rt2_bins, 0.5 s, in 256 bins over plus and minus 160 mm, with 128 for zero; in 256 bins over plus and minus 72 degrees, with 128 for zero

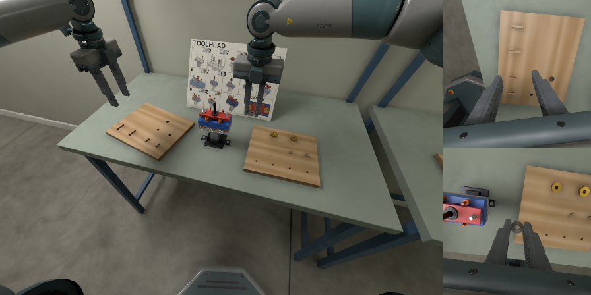R 615 -81 1030, -1 -1 -100, -24 -97 1, 22. L 656 373 1047, 0 0 -100, 97 -24 0, 52. Base. Head 2 49. Camera 134 4 1400, 65 2 -76, 3 -100 0

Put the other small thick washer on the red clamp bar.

0 139 175 128 128 128 128 255 128 128 128 128 128 128 151 128 128 128 128 128
